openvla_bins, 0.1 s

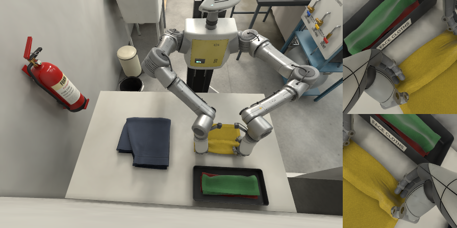R 170 164 906, 6 2 100, 5 100 -2, 29, tips 15 28 134, 25 73 135, 6 73 135, -11 73 131. L 362 169 894, 6 2 100, 15 -99 1, 28, tips 15 -29 134, 25 -73 135, 6 -73 135, -12 -73 131. Base. Camera 919, -4 -49 -87

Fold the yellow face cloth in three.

128 127 127 128 128 128 71 128 128 128 128 128 128 128 128 128 128 128 128 128 127 128 128 128 128 70 128 128 128 128 128 128 128 128 128 128 128 128 128 128 128
